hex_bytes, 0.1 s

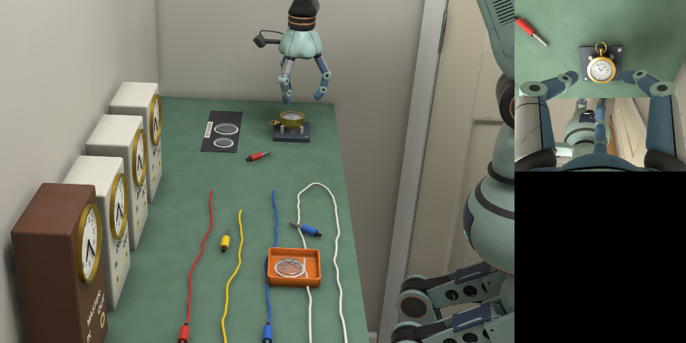R 107 574 1489, 0 100 0, 55 0 83, 73, tips 0 -45 147, 39 22 147, -39 22 147. Base. Camera 678, 1 46 89, 100 -3 0

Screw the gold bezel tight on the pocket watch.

7B681776A8008008007B0800800800800800800800800800800800800
